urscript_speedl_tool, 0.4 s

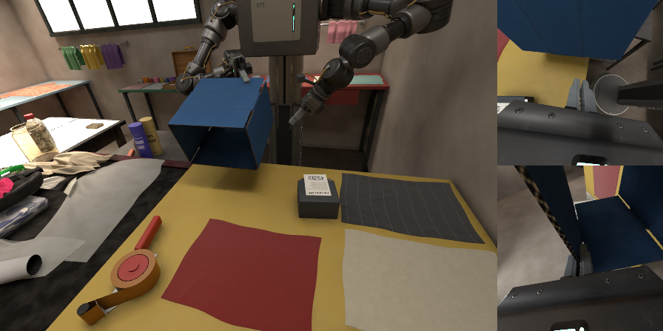R -23 205 870, 26 26 -93, 8 95 29, 3. L 136 338 801, -62 77 18, 28 0 96, 4. Base. Camera 1366, -4 54 84, 100 8 0

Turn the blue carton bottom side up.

speedl(in_tool([0.040, -0.020, -0.002, -0.24, -0.06, 0.13]), a=5) # right
rq_move(255) # right
speedl(in_tool([0.000, 0.001, -0.001, 0.00, 0.00, 0.00]), a=5) # left
rq_move(239) # left
set_base([0.000, 0.000, 0.000])
